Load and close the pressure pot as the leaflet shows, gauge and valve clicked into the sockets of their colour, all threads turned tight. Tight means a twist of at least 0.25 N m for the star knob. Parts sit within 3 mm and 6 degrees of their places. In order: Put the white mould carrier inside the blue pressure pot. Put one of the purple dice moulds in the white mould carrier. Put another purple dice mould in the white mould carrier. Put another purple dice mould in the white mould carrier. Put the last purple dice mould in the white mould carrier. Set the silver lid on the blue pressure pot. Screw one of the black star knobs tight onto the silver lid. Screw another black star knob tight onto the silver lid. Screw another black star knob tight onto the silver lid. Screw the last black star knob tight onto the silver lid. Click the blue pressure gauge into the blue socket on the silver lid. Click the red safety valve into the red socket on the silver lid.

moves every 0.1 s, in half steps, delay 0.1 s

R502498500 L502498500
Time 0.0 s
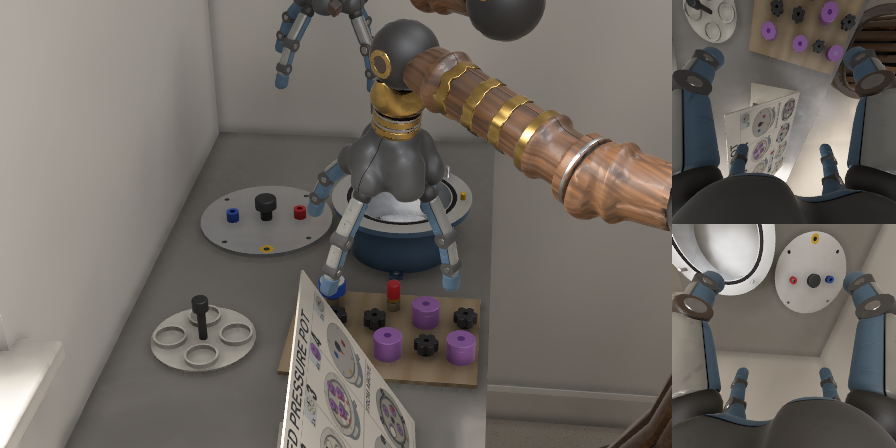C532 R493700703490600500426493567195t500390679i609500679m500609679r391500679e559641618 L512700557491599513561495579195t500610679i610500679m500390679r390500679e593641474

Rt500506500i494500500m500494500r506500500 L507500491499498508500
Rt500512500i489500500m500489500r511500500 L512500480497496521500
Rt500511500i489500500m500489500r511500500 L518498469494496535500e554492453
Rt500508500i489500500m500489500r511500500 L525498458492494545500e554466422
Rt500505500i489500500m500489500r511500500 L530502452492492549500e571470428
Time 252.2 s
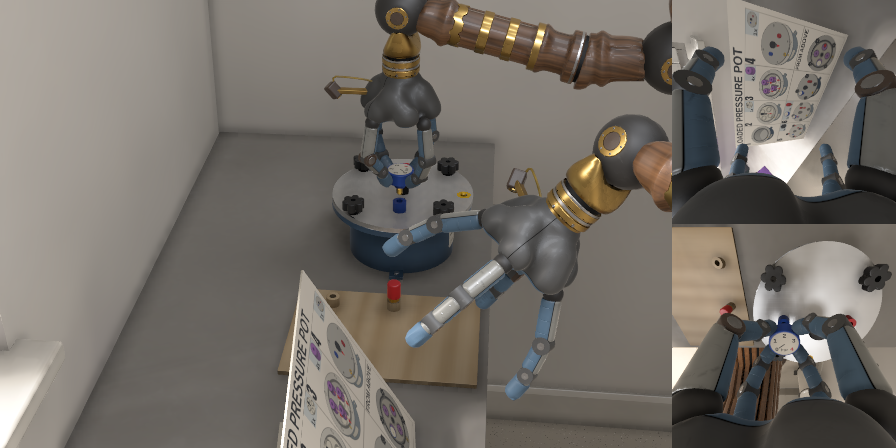C532 R523728653500600500580500561037t500473678i529501678m501529679r472500678e624669630 L533700515435576501544536582195t500610679i610500679m500390679r390500679e638638430

R502498500500498500500
R502504500
R502508500
R502510500
R502510500
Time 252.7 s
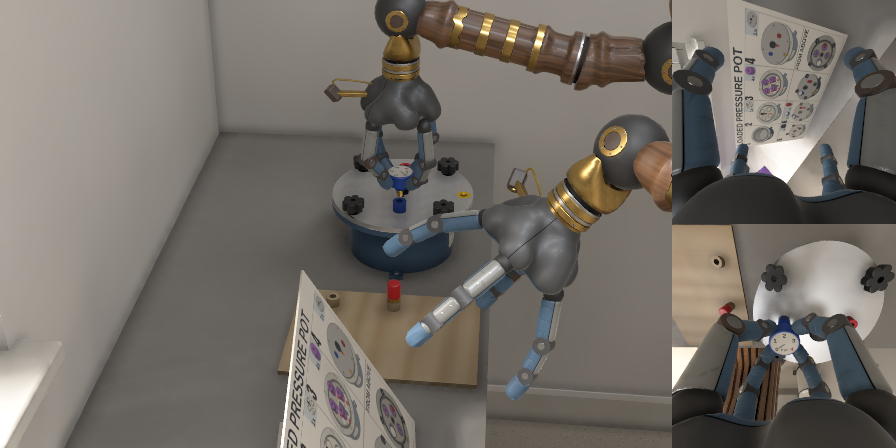C532 R523729653500600500579500561037t500473678i529501678m501529679r472500678e624669630 L533700515435576501544536582195t500610679i610500679m500390679r390500679e638638430

R502510500
R502510500
R502510500
R502508502
hold
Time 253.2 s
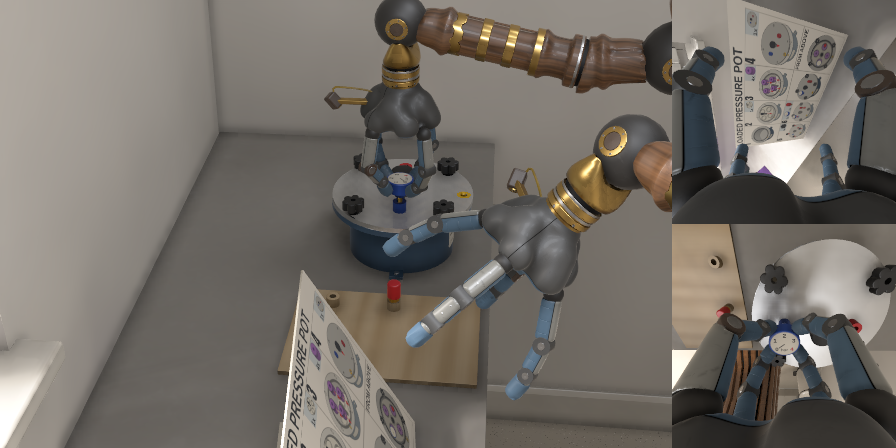C532 R523732653500600500579500561037t500473678i529501678m501529679r472500678e625669630 L533700515435576501544536582195t500610679i610500679m500390679r390500679e638638430

hold
R502500500
R502506500
R500510500
R500512500
R502514502
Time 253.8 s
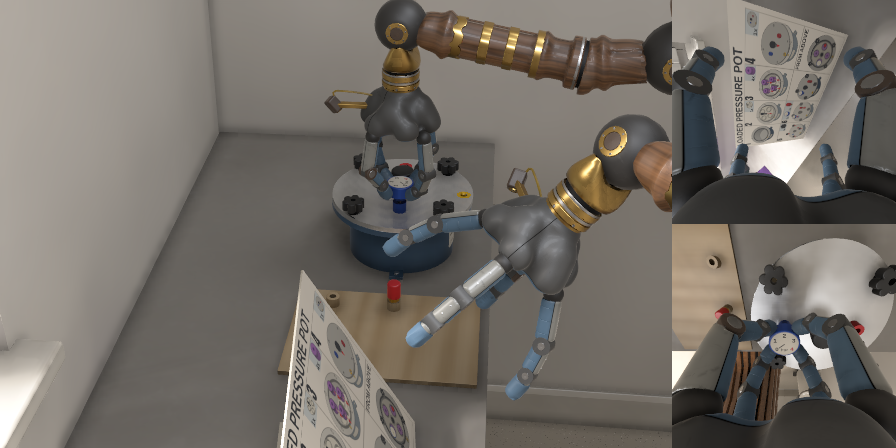C532 R523734653500600500579500561037t500473678i529501678m501529679r472500678e625669630 L533700515435576501544536582195t500610679i610500679m500390679r390500679e638638430

R502516502
R502520502
R502522502
hold
hold
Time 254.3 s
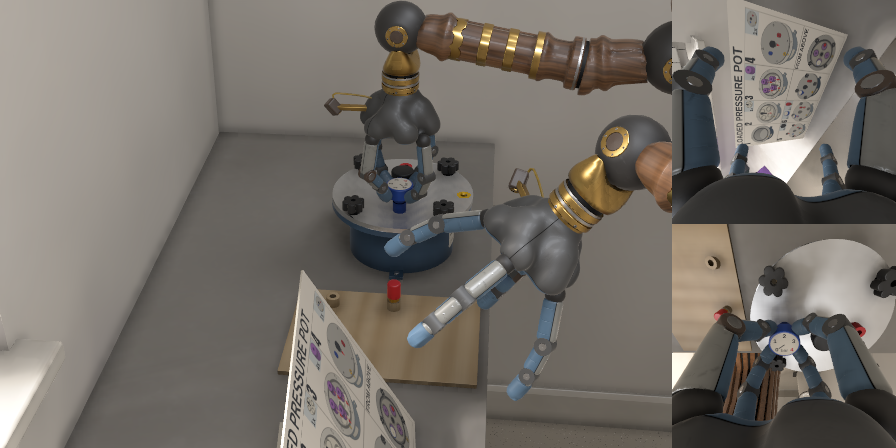C532 R523735653500600500579500561037t500473678i528501677m500530678r471501678e624668630 L533700515435576501544536582195t500610679i610500679m500390679r390500679e638637430

hold
R504514501
R504506501
R502500500
R502494500
hold
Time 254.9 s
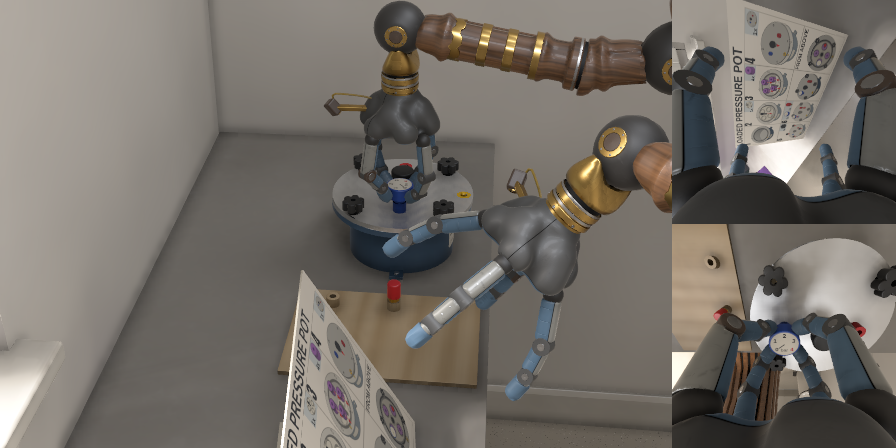C532 R523735653500600500579500561037t500473678i528501677m500529679r472500678e624669630 L533700515435576501544536582195t500610679i610500679m500390679r390500679e638638430

hold
Rt500527485i465499478m500461476r537500477
Rt500509496i487500494m500485494r514500494
Rt500499500i500501500m500500501r499500500
Ri501500500m500501500
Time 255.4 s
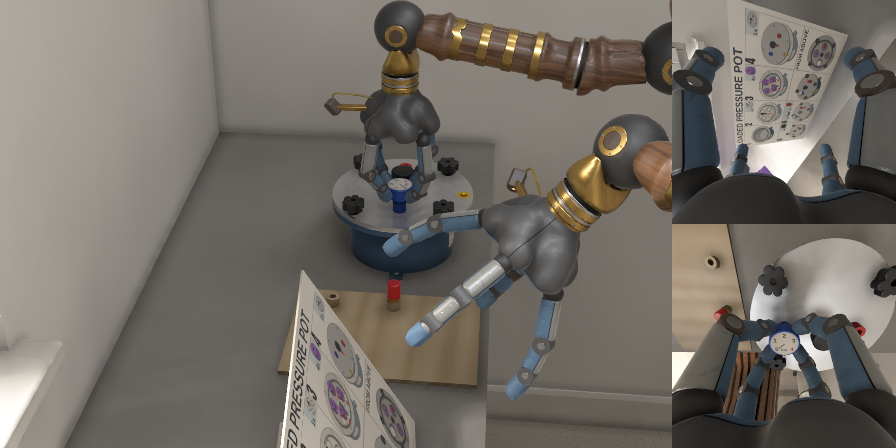C532 R523734653500600500579500561039t500472679i529501678m501530679r471500679e625669630 L533700515435576501544536582195t500610679i610500679m500390679r390500679e638638430

Rt500499499i501500499m500501499r499500499
Rt500499499i501500499m500501499r499500499
Rt500494500i505500500m500505499r495500500
Ri507499500r494500500
Ri505499501r496500501
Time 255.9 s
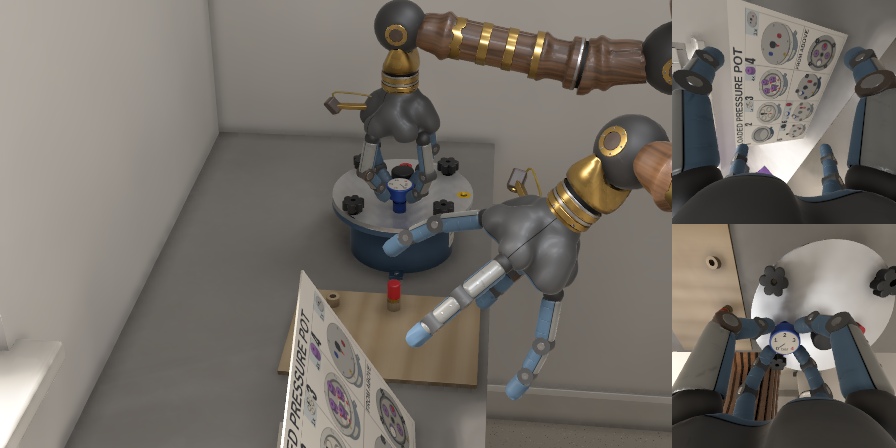C532 R523734653500600500579500561051t500465679i535501678m500536679r465500678e625669630 L533700515435576501544536582195t500610679i610500679m500390679r390500679e638638430

Rt500498500i501499501
R502496502
R502478502i499500500
R501458496
R499450474
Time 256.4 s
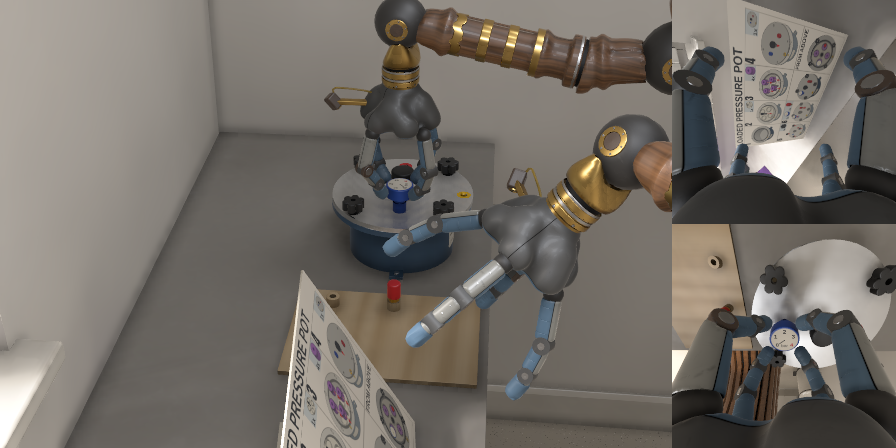C532 R523731653500600500579500561054t500464679i536500679m500537679r463500679e625669630 L533700515435576501544536582195t500610679i610500679m500390679r390500679e638638430

R497456448
R494494424
R492536410
R494560410
R493564414
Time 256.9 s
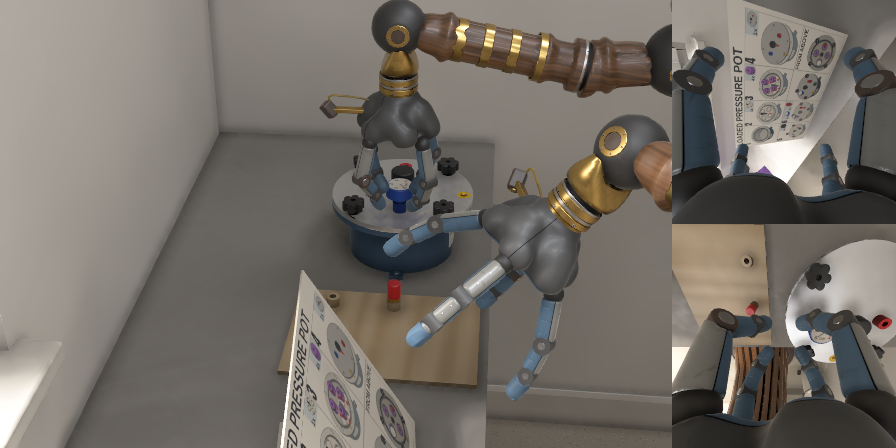C532 R521730635500600500579500561054t500463679i536500679m500537679r463500679e625669628 L533700515435576501544536582195t500610679i610500679m500390679r390500679e638638430

R494560424
R496554438
R499544460
R499534480
R499518492
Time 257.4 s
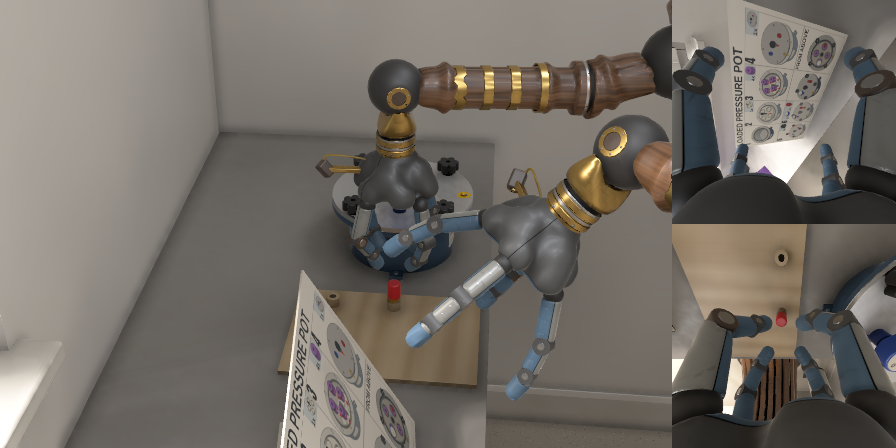C532 R520745618501600501579499561054t500463679i536500679m500537679r463500679e624669626 L533700515435576501544536582195t500610679i610500679m500390679r390500679e638638430

hold
R502500502
hold
hold
hold
R500516502t500504500i496500500m500495500r506500500
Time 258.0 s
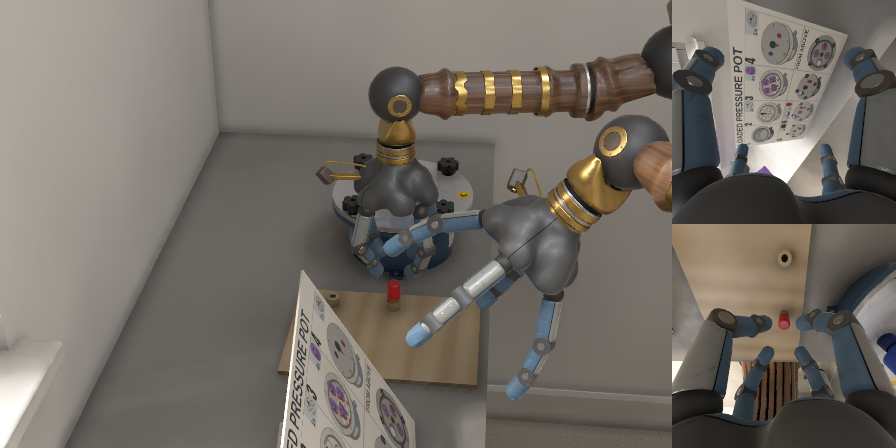C532 R520746617500600500579500561054t500463679i536500679m500537679r463500679e624669626 L533700515435576501544536582195t500610679i610500679m500390679r390500679e639638430

R498534502500502500500
R500544502t500504500i495500500m500495500r506500499
R500546502t500501500i499500500m500498500r502500499
R502540502t500507497i489500495m500489495r512500495
R502528502t500502500i498500500m500498500r501500500
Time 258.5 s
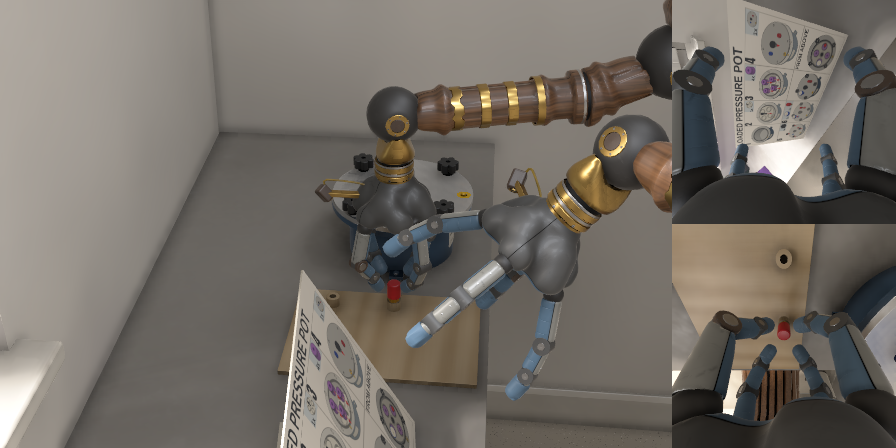C532 R519756618501600500580499560045t500468679i532500679m500532679r470500679e622668626 L533700515435576501544536582195t500610679i610500679m500390679r390500679e638638430

R502514502t500504499i494500498m500493498r506500498
Rt500510495i486500493m500485493r514500493
Rt500501500i499500500m500499500r500499500
Rt500496503i507500504m500507504r492500504
Rt500493504i511500506m499512506r487500506
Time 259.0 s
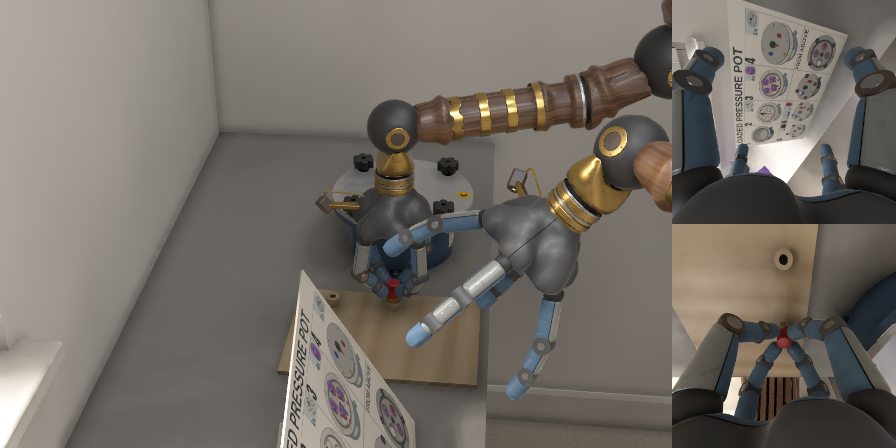C532 R519760618500600500580500561022t500477675i520500674m500519674r481500674e621668626 L533700515435576501544536582195t500610679i610500679m500390679r390500679e639638430

Rt500501502i501500503m500500503r499500503
Rt500504500i496500500m500496500
Rt500505500i494500499m500493499r506500499
Rt500505500i494500499m500493499r507500499
Rt500505500i495500500r506500500
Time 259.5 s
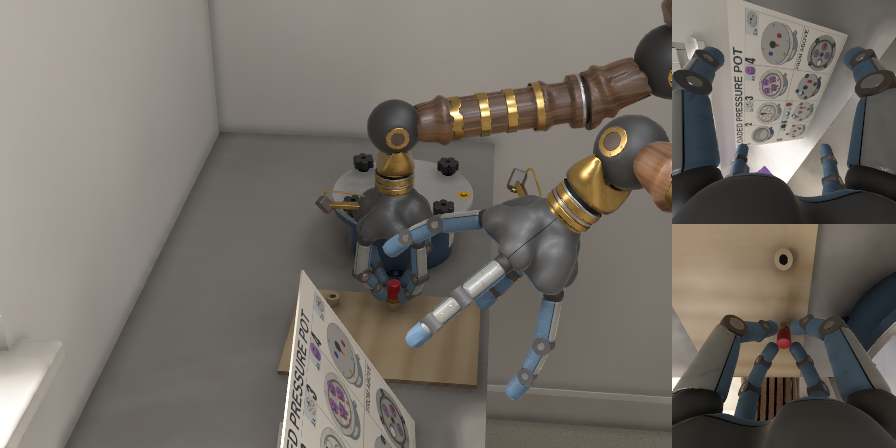C532 R519759618500600500580500561030t500475679i525500679m500524679r475500679e621668626 L533700515435576501544536582195t500610679i610500679m500390679r390500679e639638430

Rt500505500i496500500m500495500r505500500
Rt500505500i495500500m500495500r505500500
Rt500505500i495500500m500499500r506500500
R502500502t500500499i495500500m500500499r501500499
Rt500513492i482500489m500480488r519500488
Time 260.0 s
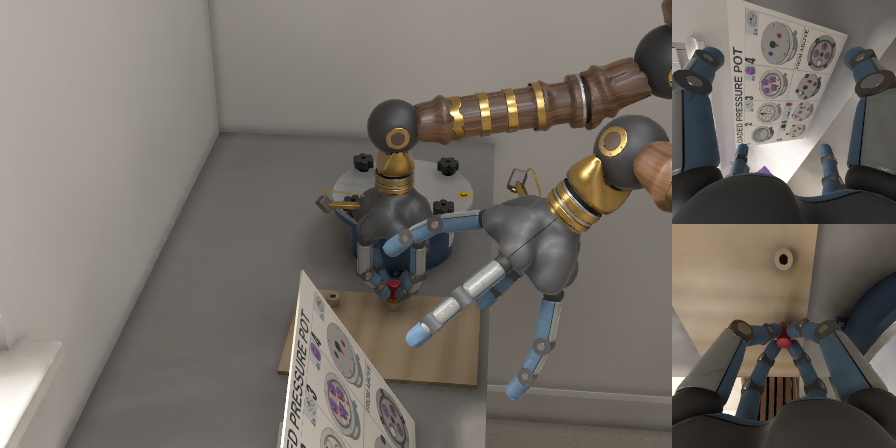C532 R519759618500600500580500561019t500481680i519500680m500520680r481500681e621668626 L533700515435576501544536582195t500610679i610500679m500390679r390500679e639638430

Rt500525483i466500474m500463474r536500473
Rt500527482i463500471m500461471r539500470
R502486500t500524485i467501476m500465476r535500475
R502464500
R502440504
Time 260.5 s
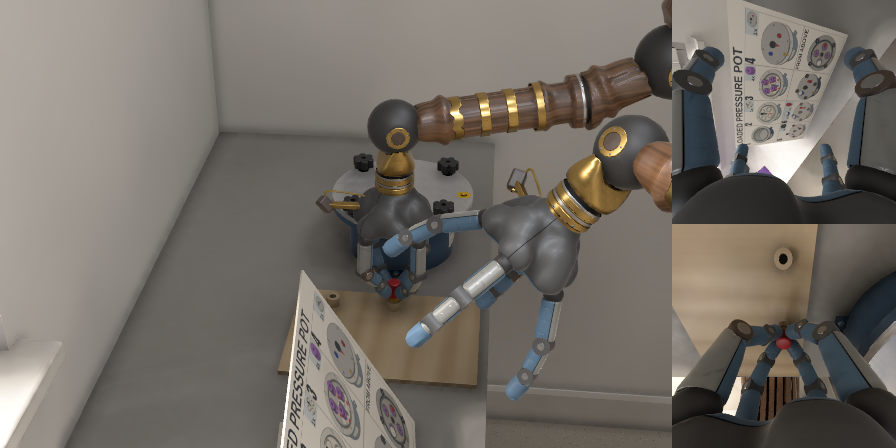C532 R519759618500600500580500560015t500483678i517500678m500517678r483500678e622668626 L533700515435576501544536582195t500610679i610500679m500390679r390500679e638638430

R507420507t500525484i466500474m499463474r537500473
R516408518t500528481i462500470m499460469r541500469
R529406535t500531478i458500465m499456465r544500464
R544420557t500532476i456501462m499454462r546500461
R554444578t500532477
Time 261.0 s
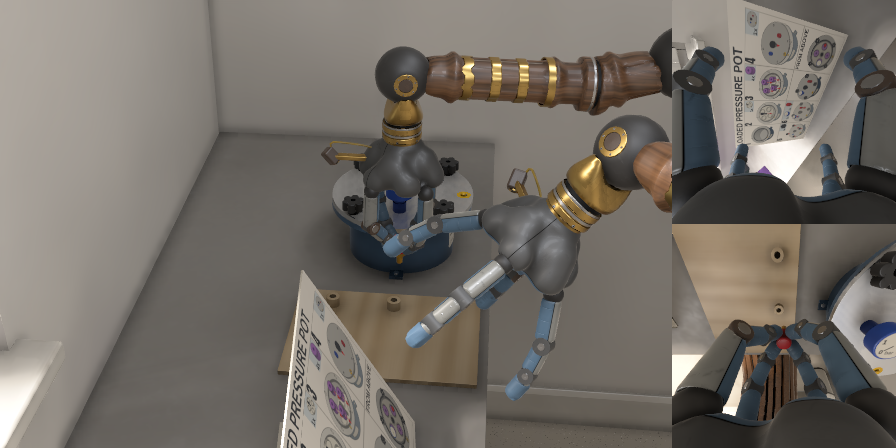C532 R523737621499600500580500561014t500483678i517500678m500517678r483500678e628669626 L533700515435576501544536582195t500610679i610500679m500390679r390500679e639638430

R555460594
R542464605
R528464609
R518464611
R510464610
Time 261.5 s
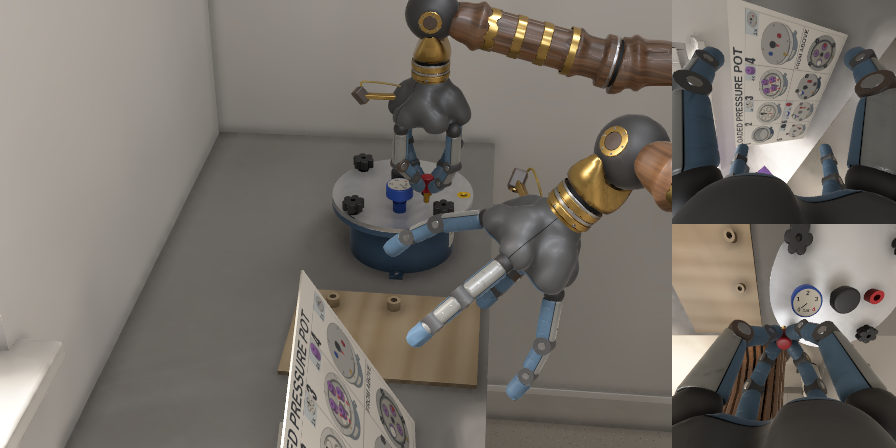C532 R534725646499600500580501561014t500483678i517500678m500517678r483500678e636670628 L533700515435576501544536582195t500610679i610500679m500390679r390500679e638638430

R500464611
R486468609
R471474605
R469500587502498500500
R475536558
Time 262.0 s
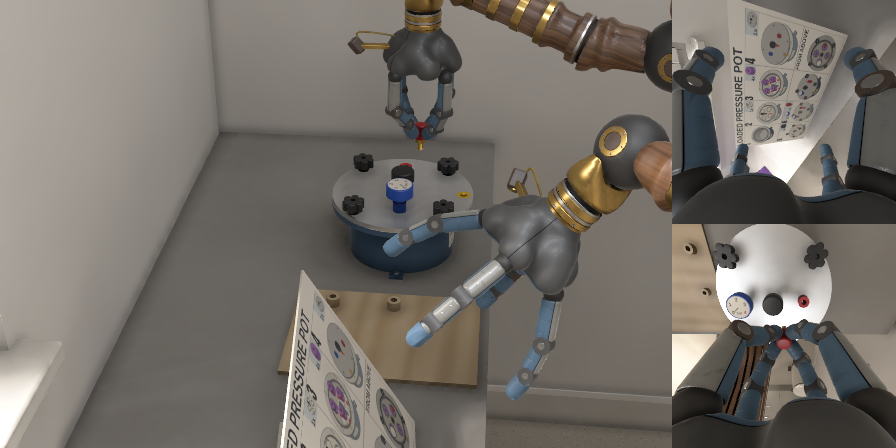C532 R532716676500600499580500561014t500483678i517500678m500517678r483500678e623668633 L533700515435576501544536582195t500610679i610500679m500390679r390500679e638638430

R488554530
R497550510
R502534500
hold
R502502498500500502500t500530479i458501465m499457466r543499465
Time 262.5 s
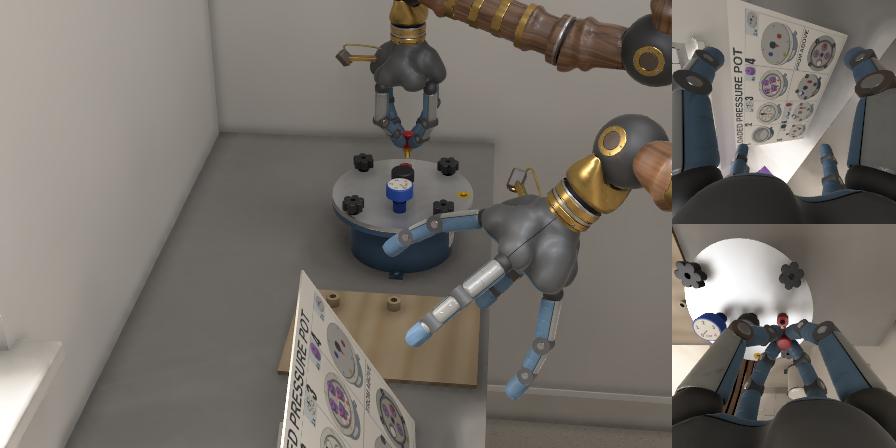C532 R528728684500600500579500561014t500483678i517500678m500517678r483500678e619668635 L533700515435576501544536582195t500610679i610500679m500390679r390500679e639638430

Rt500525484i465501473m499463474r537499473
Rt500522486i467501476m499466477r534499476
R500500500
R500504498
R498508498
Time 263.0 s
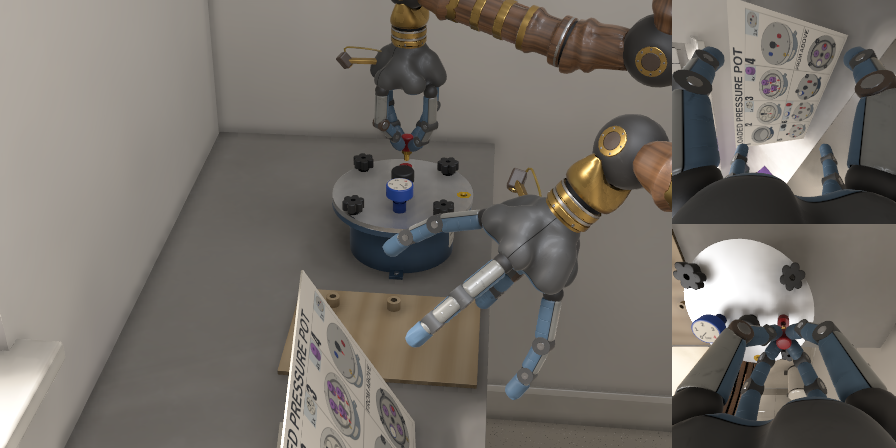C532 R528728684500600500579500561015t500483678i517500678m500517678r483500678e619668635 L533700515435576501544536582195t500610679i610500679m500390679r390500679e638638430

R498510500
R500508500
R500508500
R500510498
R502510500
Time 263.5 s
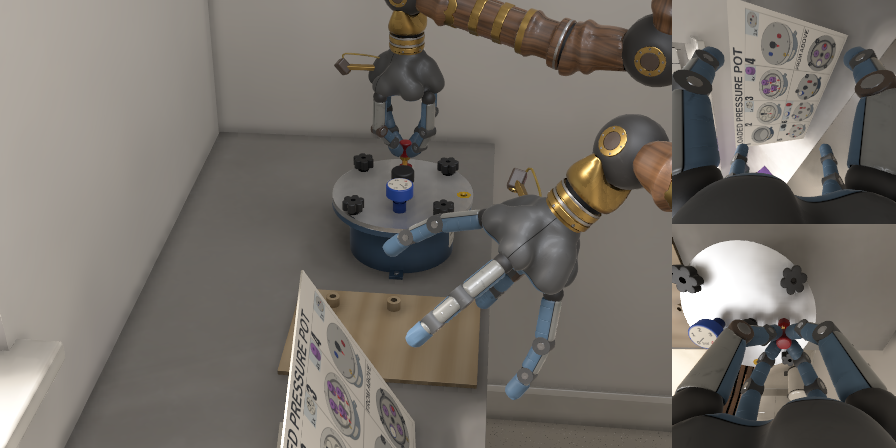C532 R527731684500600500579500561015t500483678i517500678m500517678r483500678e619667635 L533700515435576501544536582195t500610679i610500679m500390679r390500679e638638430

R502510500t500525484i464501472m499463473r538499472
R502498500t500529480i459501466m499458467r542499466
hold
hold
hold
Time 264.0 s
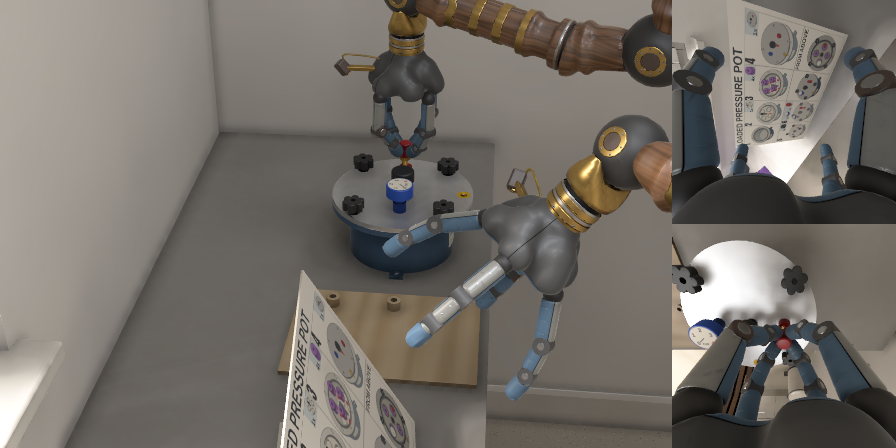C532 R527731684500600500579500561014t500483678i517500678m500517678r483500678e619668635 L533700515435576501544536582195t500610679i610500679m500390679r390500679e638638430

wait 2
R502500500t500524484i465501473m499464474r537500473
R502502500t500522486i467501476m499466477r535500476
R502506500
Rt500526483i463501471m499462472r539499471
Rt500529480i459501466m499458467r543499466
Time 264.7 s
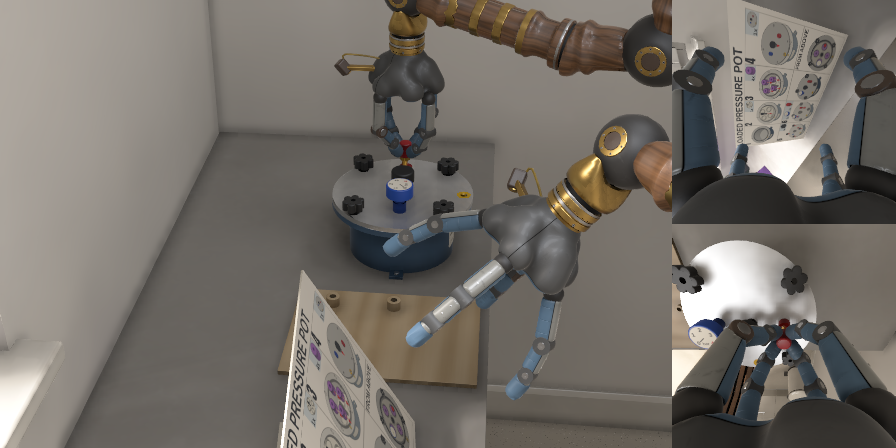C532 R527731684499600500579500561014t500483678i517500678m500517678r483500678e619667635 L533700515435576501544536582195t500610679i610500679m500390679r390500679e638638430

Rt499531477i456501461m499454462r546499461
R502502502
Ri456500462
R502500500
R504498498
hold
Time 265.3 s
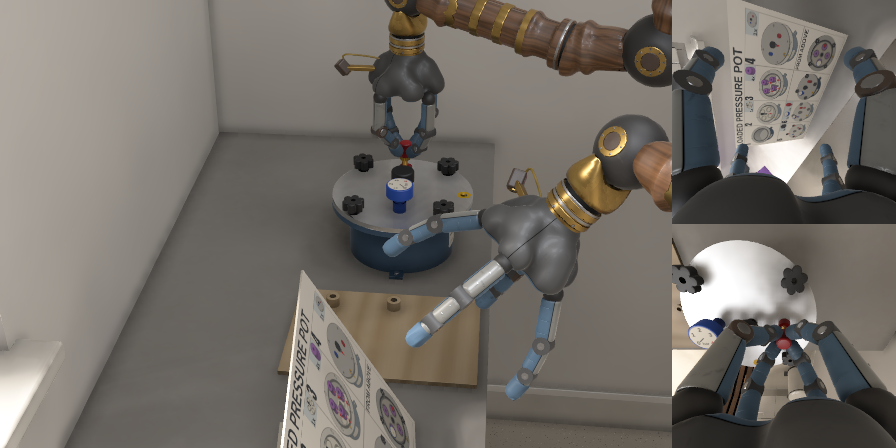C532 R527731684500600500579500561014t500483678i517500678m500517678r483500678e619668635 L533700515435576501544536582195t500610679i610500679m500390679r390500679e638638430

R500502500t499527482i461501468m499459469r541500468
R500504500t499522487i467501476m499466477r535500476
Rt499524485i465501473m499464474r537500473
R502506502t499527482i461500469m499460470r541500468
R500504502t499530479i458500464m499456465r544500463
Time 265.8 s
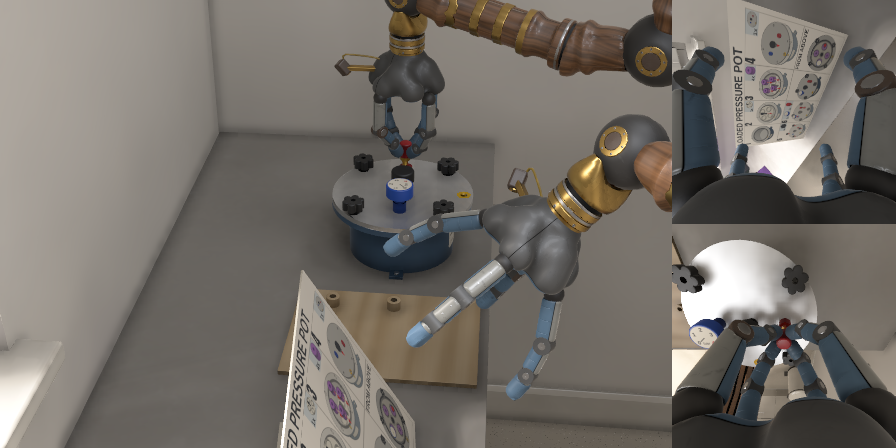C532 R527731684500600500579500561014t500483678i517500678m500517678r483500678e619667635 L533700515435576501544536582195t500610679i610500679m500390679r390500679e638638430

R498502502t499531478i456501462m499455463r546500461
Rt499531477
R501500504t499531478
R501498504
R502498504t499529479i458500464m499456465r544500463
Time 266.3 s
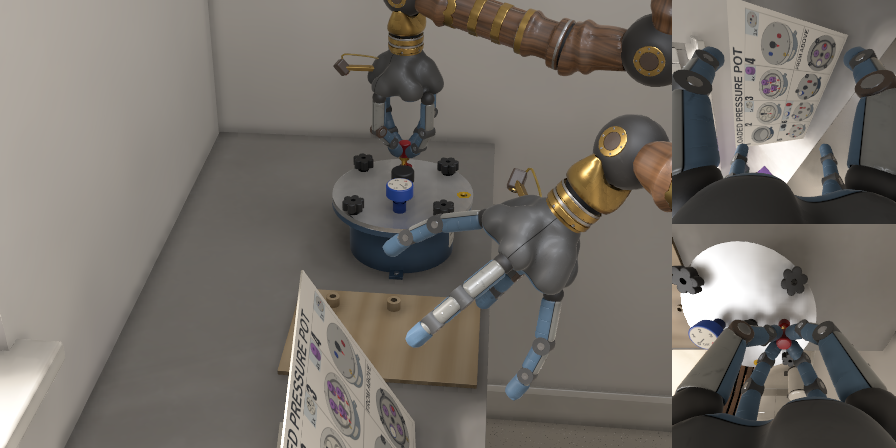C532 R527731684500600500579500561014t500484678i517500678m500517678r483500678e618667635 L533700515435576501544536582195t500610679i610500679m500390679r390500679e638638430

R506496503t499524484i464500472m499463473r538500472
R506498501t499522486i467501475m499466476r535500475
R504500499t499522486
R502504500t499522486
R502506500
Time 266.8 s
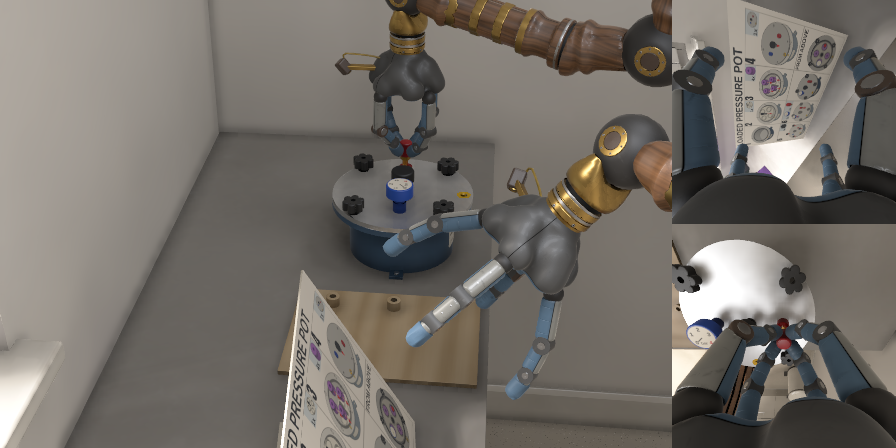C532 R527731685500600500579500561014t500483678i517500678m500517678r483500678e619667635 L533700515435576501544536582195t500610679i610500679m500390679r390500679e638638430

R502506500t499524485i465501473m499464474r537500473
Rt499527482i461500469m499460470r541500468
R502504498t499530479i458500464m499456465r545500463
R504502498t499531478i456500462m499455463r546500461
R506502497t499531478
R503500496t499531478
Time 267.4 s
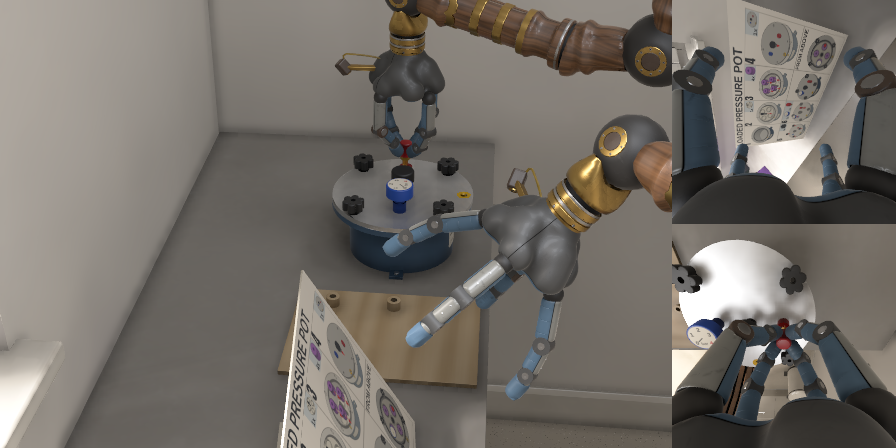C532 R527731684500600500579500561014t500483678i517500678m500517678r483500678e619668635 L533700515435576501544536582195t500610679i610500679m500390679r390500679e638638430

R503500494
R504500499t499527481i461501468m499460469r541500467
R504504503t499523485i465501474m499464475r537500473
R504506501t499524485
R502504500t499522486i467501476m499466477r535500475
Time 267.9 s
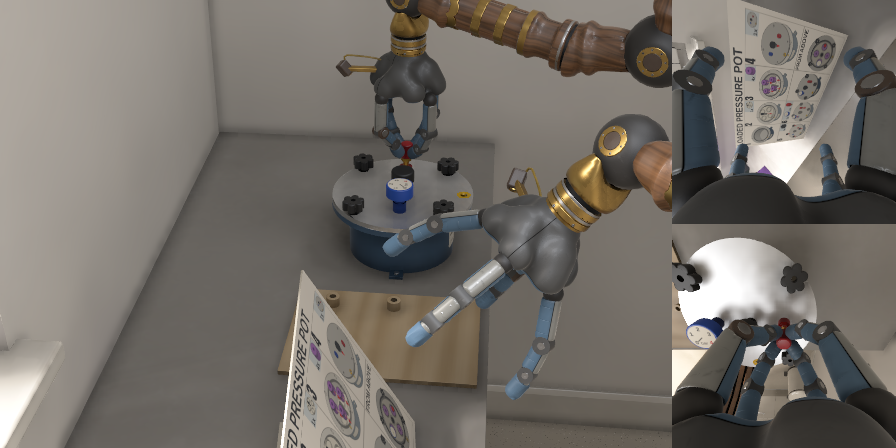C532 R528732684500600500579500561014t500483678i517500678m500517678r483500678e619668634 L533700515435576501544536582195t500610679i610500679m500390679r390500679e638638430

R502504500t499522486
R502504500t499522486
R502504500
R502506500
R502506500
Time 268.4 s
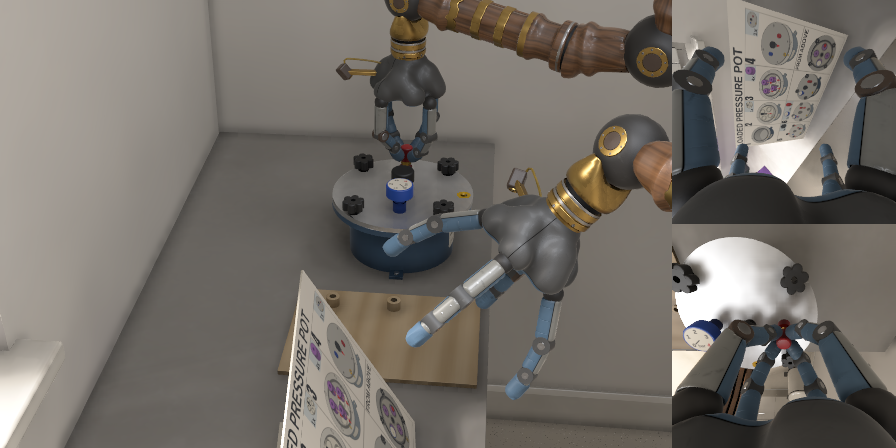C532 R527733684500600500579500561015t500483678i517500678m500517678r483500678e619668634 L533700515435576501544536582195t500610679i610500679m500390679r390500679e639638430

R502504502
R504504501
R504506499t499525483i463501471m499462472r539500470
R502506500t499528480i459501466m499458467r543500465
R502508500t499531478i456500462m499455463r546500461
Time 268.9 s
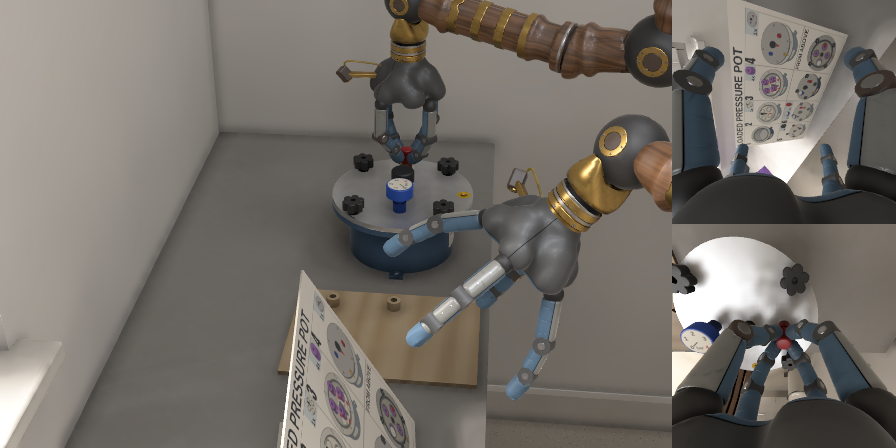C532 R527734684499600500579500561014t500483678i517500677m500517678r483500678e619668634 L533700515435576501544536582195t500610679i610500679m500390679r390500679e638638430

Rt499531478
Rt499531478
R504506501t499531478
R504504501t499531478
R502500502t499531478
Rt499531478
Rt499531478
R502500500t499531478
Rt499531478
Rt499531478
R502506500t499531478
R502512500t498531478
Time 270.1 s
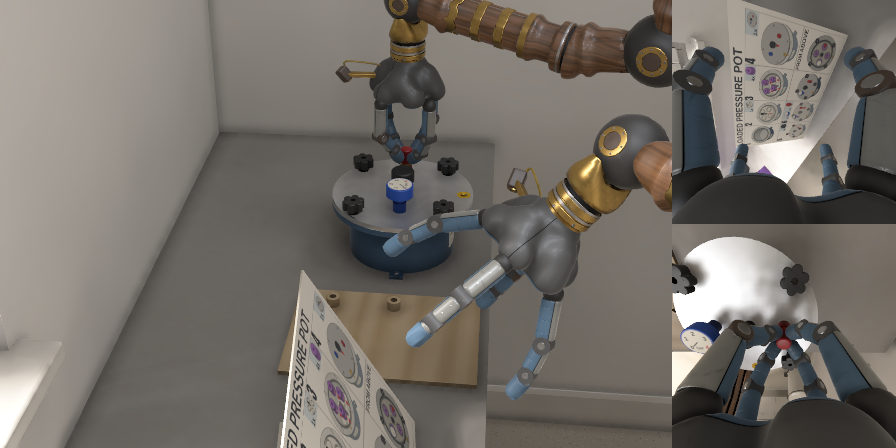C532 R527734684500600500579500561014t500484678i517500678m500517678r483500678e619668634 L533700515435576501544536582195t500610679i610500679m500390679r390500679e638638430

R502518500t498531478
R502522502t498531478
R502522502t500532477i457500464m500454462
hold
hold
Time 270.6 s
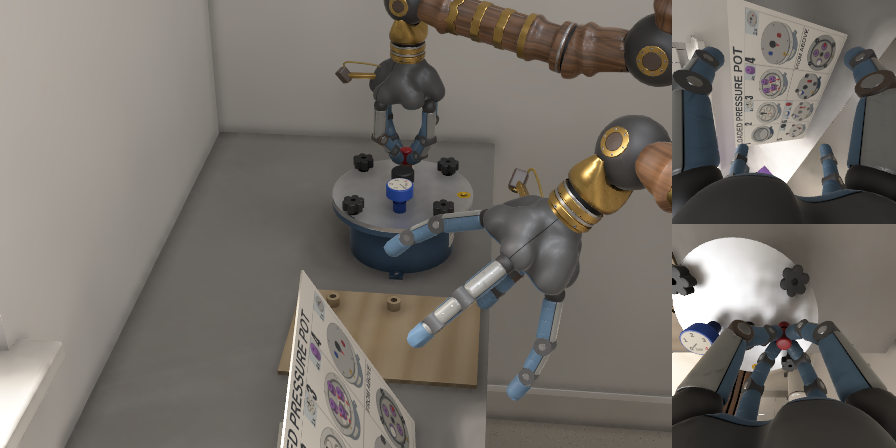C532 R527735684500600500579500561014t500484678i517500677m500517678r483500678e619667635 L533700515435576501544536582195t500610679i610500679m500390679r390500679e638638430

R502516502
R502508502
R502502502
R502498502
R502496500
hold
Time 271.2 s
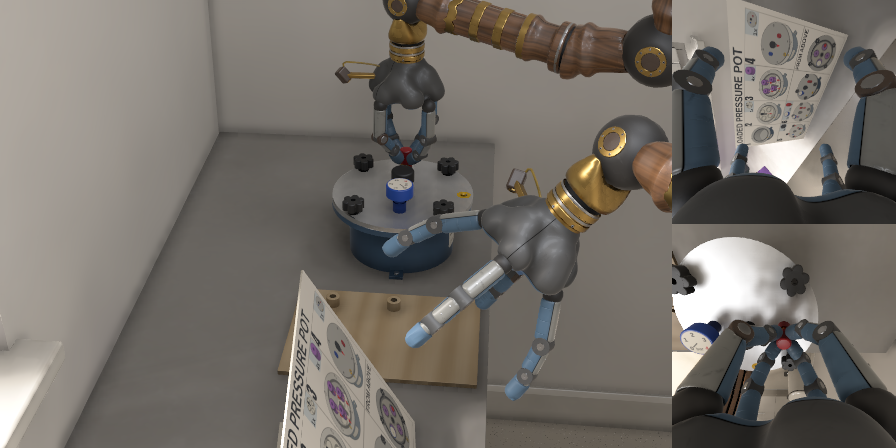C532 R527734684500600500579500561014t500483678i517500678m500517678r483500678e619668634 L533700515436576501544536582195t500610679i610500679m500390679r390500679e638638430

Rt500528481i462500470m500460469r540500469
Rt500523485i468500477m500465476r534500476
Rt500519488i473500482m500471481r529500481
Rt500507497i490500495m500489495r511500495
Rt500499500i500500499m500500499r500500499
Ri501500500m500501500r499500500
Rt500499499i501500499m500501499r499500499
Rt500499499i501500499m500501499r499500499
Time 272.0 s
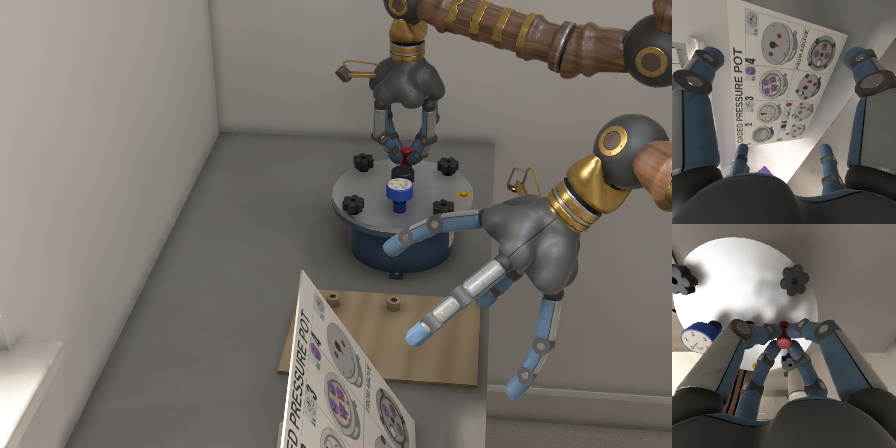C532 R527734684500600500579500561020t500480678i520500678m500520679r480500679e619668634 L533700515435576501544536582195t500610679i610500679m500390679r390500679e638638430

Rt500495499i505500499m500505499r495500499
Rt500490500i510500500m500511500r489500500
Ri509500501m500509501r491500501
Rt500495501
hold
hold
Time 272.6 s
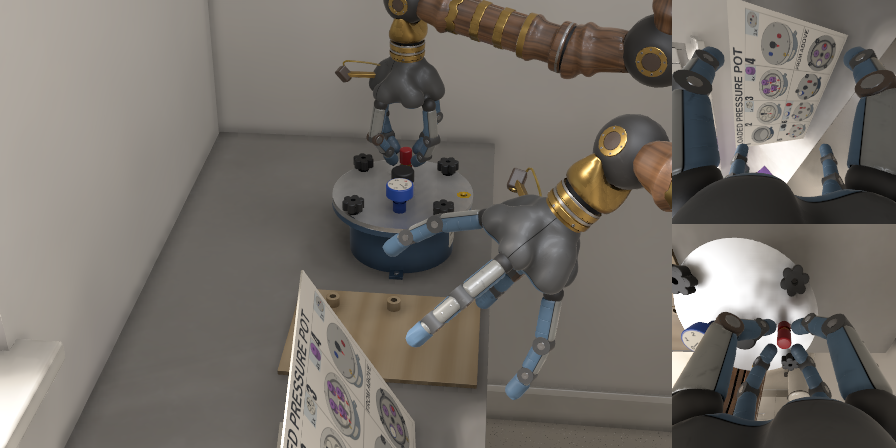C532 R527734684500600500579500561040t500470679i529500678m500530679r470500679e619668634 L533700515435576501544536582195t500610679i610500679m500390679r390500679e638638430

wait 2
Re493500493
R502494502
R502476500
R504456501500500502500
R506438497503500506500
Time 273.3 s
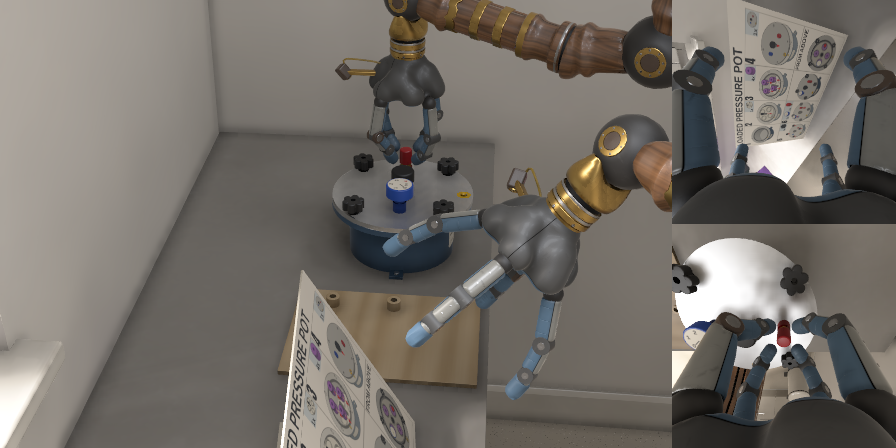C532 R527732684500600500579500561040t500471679i529500678m500530679r470500679e619668633 L533700515435576501544536582195t500610679i610500679m500390679r390500679e638638430

R511428494508500513500
R521434491516500528500
R529444488521500540500
R532450486524500545500
R532456484524500547500e647492469
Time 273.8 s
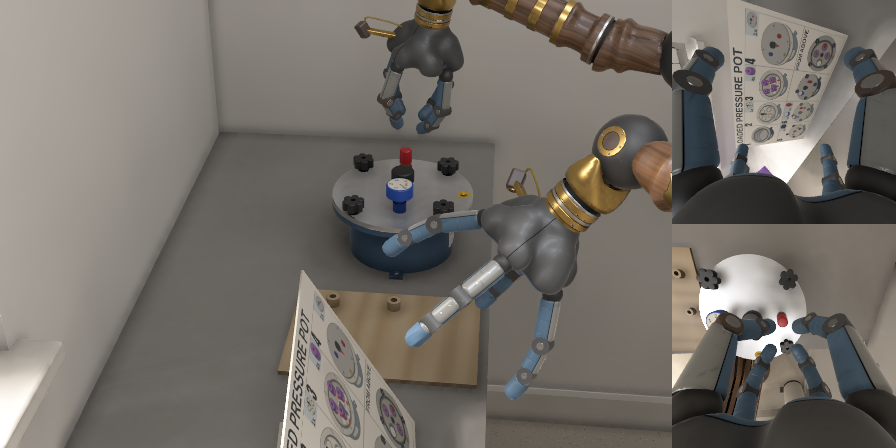C532 R530715683480597511578509562040t500471679i529500678m500530679r470500679e636670630 L533700515435576501544536582195t500610679i610500679m500390679r390500679e638638430

R530464484522500548500
R524470487520500542500
R519476489516500532500e601474489
R511488494511500519500e561482500
R504498499
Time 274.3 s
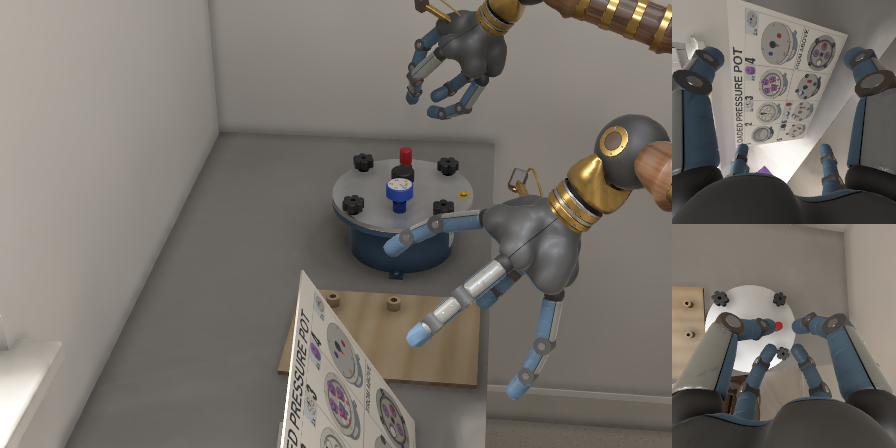C532 R536704680446579528571526565040t500471679i529500678m500530679r470500679e671665624 L533700515435576501544536582195t500610679i610500679m500390679r390500679e638638430

R500500502501498504500
hold
hold
hold
hold
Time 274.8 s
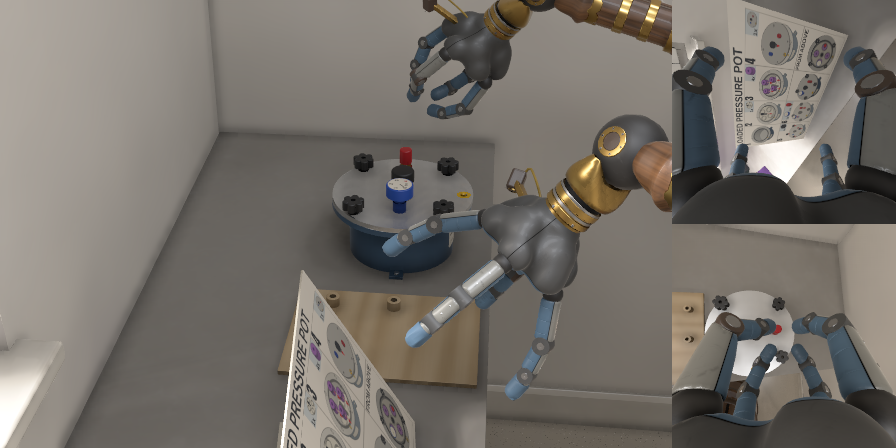C532 R536704680442576529570527566040t500471679i529500678m500530679r470500679e674664625 L533700515435576501544536582195t500610679i610500679m500390679r390500679e638638430

hold
hold
hold
hold
hold
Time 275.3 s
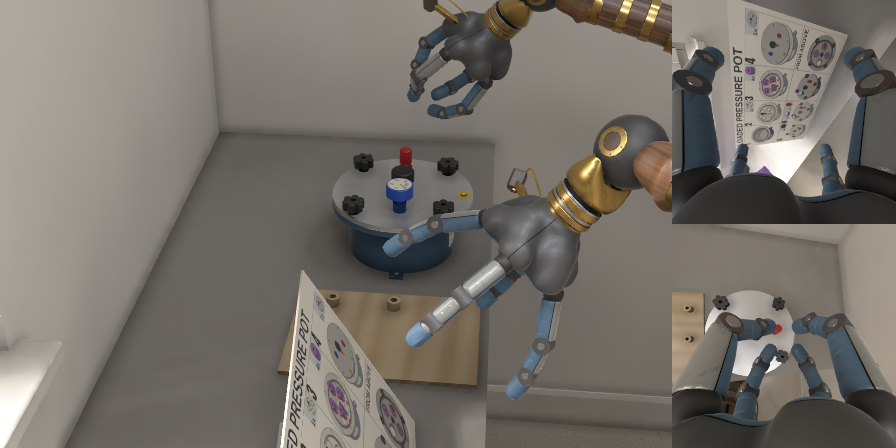C532 R536704680442576529570528566040t500471679i529500678m500530679r470500679e674664625 L533700515435576501544536582195t500610679i610500679m500390679r390500679e638638430

hold
hold
hold
hold
hold
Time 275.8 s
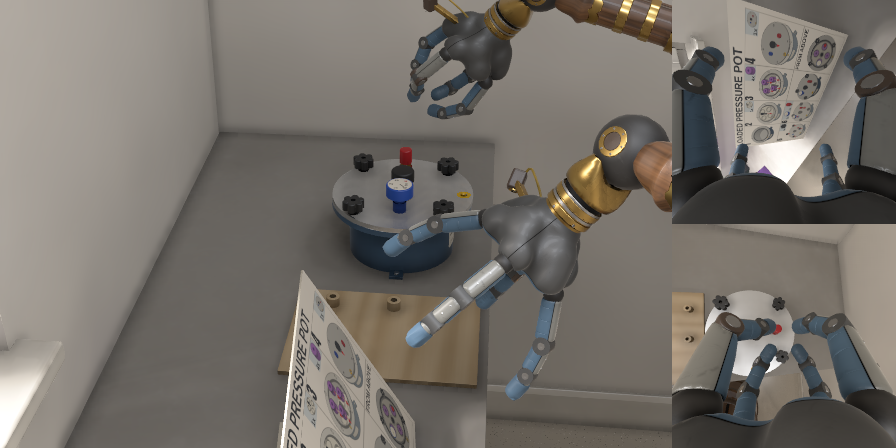C532 R536704680442576529570528566040t500471679i529500678m500530679r470500679e674664625 L533700515435576501544536582195t500610679i610500679m500390679r390500679e638638430

done
